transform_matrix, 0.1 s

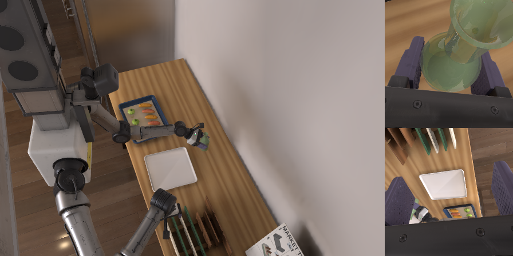R 395 -347 1278, 5 7 -100, -99 -14 -6, 94. L 670 202 962, 82 -29 -50, -33 -94 0, 55. Base. Camera 361 -870 2579, 12 59 -80, 99 -14 5
right matrix: 0.148 -0.988 0.050 0.395 -0.987 -0.145 0.067 -0.347 -0.059 -0.059 -0.996 1.278; gripper: 0.094
left matrix: 0.469 -0.330 0.819 0.670 -0.163 -0.944 -0.288 0.202 0.868 0.002 -0.497 0.962; gripper: 0.055
base: 0.000 0.000 0.000

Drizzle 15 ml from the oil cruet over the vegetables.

right matrix: 0.148 -0.988 0.049 0.395 -0.987 -0.145 0.068 -0.347 -0.060 -0.059 -0.996 1.278
left matrix: 0.469 -0.331 0.819 0.672 -0.164 -0.944 -0.287 0.200 0.868 0.000 -0.497 0.938; gripper: 0.045
